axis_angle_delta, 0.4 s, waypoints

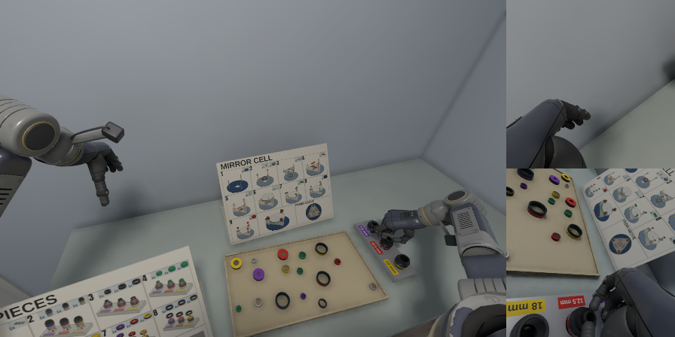R 425 -566 60, 0 0 -100, 61 79 0, 7, tips 17 31 107, 18 61 109, 6 44 67, -10 42 60, -22 41 54. L 567 209 365, 0 0 -100, -100 0 0, 96, tips 15 12 123, 21 -106 124, 4 -106 125, -13 -107 122, -28 -104 102. Base. Camera 117 -22 716, 75 -19 -63, -24 -97 0

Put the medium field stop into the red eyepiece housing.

right position: 0.0 0.0 -0.6; gripper: 0.3; thumb: 0.0 0.3 -0.2; index: 0.1 -0.4 -0.2; middle: 0.0 0.0 0.0; ring: 0.0 0.0 0.0; little: 0.1 0.0 0.0
left position: 0.1 0.0 0.0; rotation: -0.73 -0.69 -0.01 0.1
base: 0.0 0.0 0.0
